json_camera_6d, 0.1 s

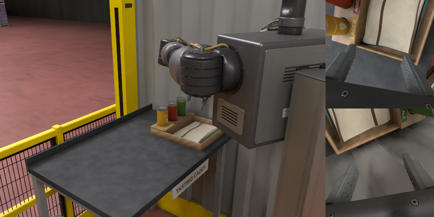R 284 -84 1635, -18 70 69, -74 -56 38, 70. L 158 -24 1480, -16 69 70, 74 56 -38, 70. Base. Camera 1537, 0 -93 -36
{"right": {"position": [0.284, -0.084, 1.635], "rotation": [-0.652, 0.439, -0.618, -0.736, -0.560, 0.379], "gripper": 0.070}, "left": {"position": [0.158, -0.024, 1.480], "rotation": [0.657, -0.456, 0.600, 0.736, 0.559, -0.381], "gripper": 0.070}, "base": [0.000, 0.000, 0.000]}

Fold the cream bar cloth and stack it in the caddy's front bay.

{"done": true}
